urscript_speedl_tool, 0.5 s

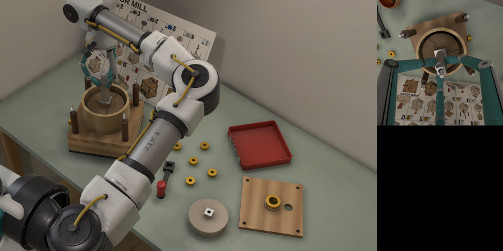R -165 1048 1108, 0 100 0, -60 0 80, 18, tips 0 -13 197, 14 7 198, -14 8 198. Camera 1272, 5 74 67, 100 -7 0

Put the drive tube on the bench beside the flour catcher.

speedl(in_tool([-0.001, 0.000, -0.072, 0.00, 0.00, 0.00]), a=5)
rq_move(251)
set_thumb([0.000, 0.000, 0.000])
set_index([0.000, 0.000, 0.000])
set_middle([0.000, 0.000, 0.000])
